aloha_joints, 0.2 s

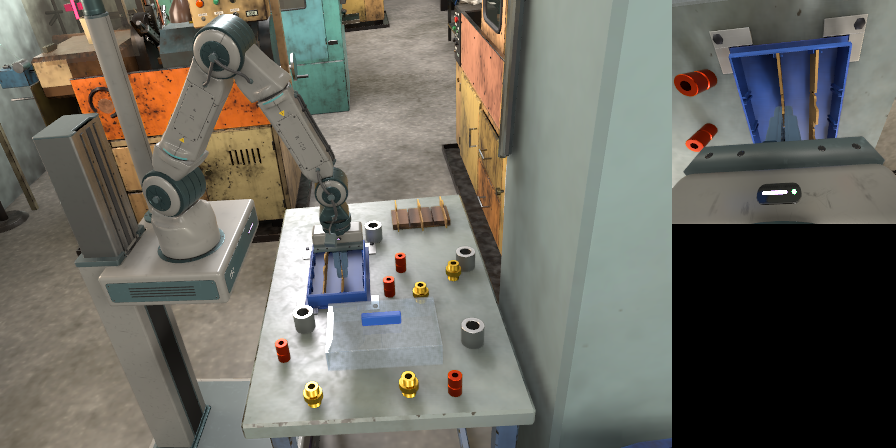R joints 18 29 11 130 -15 22 92, 434 -56 35, 0 0 -100, -100 -6 0, 2. Torso joints 566. Base. Camera 598 -1079 796, -14 84 -52, 99 9 -11
[0.313, 0.508, 0.190, 2.270, -0.261, 0.383, 1.603, 0.02, 0.566, 0.000, 0.000, 0.000]

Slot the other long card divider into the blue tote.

[0.327, 0.511, 0.205, 2.271, -0.276, 0.382, 1.615, 0.00, 0.566, 0.000, 0.000, 0.000]
